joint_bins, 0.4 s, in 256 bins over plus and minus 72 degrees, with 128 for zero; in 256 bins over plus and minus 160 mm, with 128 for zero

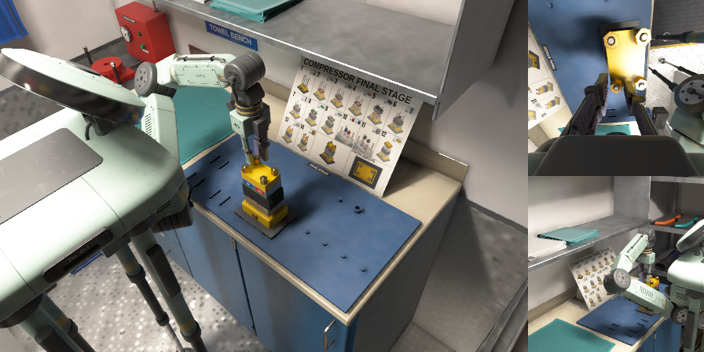R joints -56 119 44 122 -141 -107 9, 461 -98 212, 0 0 -100, -100 10 0, 26. Torso joints 617. Base. Camera -50 -705 912, 47 54 -70, 69 -72 -9

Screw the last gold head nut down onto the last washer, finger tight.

127 128 128 128 128 128 43 54 128 128 128 128
